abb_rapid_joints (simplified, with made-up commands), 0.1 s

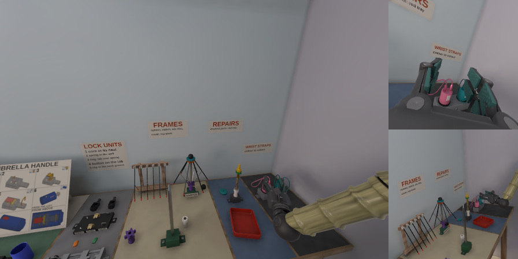R joints 121 21 25 119 -12 85 150, 835 -130 208, 99 9 10, 10 -100 -1, 60. Torso joints 660. Base. Camera 137 35 707, 87 36 -33, 38 -92 0
MoveAbsJ [121.0,21.4,24.9,119.2,-11.6,84.6,149.9], v10, fine, tool0;
g_MoveTo 60.2;
Set_torso [659.9];
Set_base [0.0,0.0,0.0];

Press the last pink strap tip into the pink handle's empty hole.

Stop;
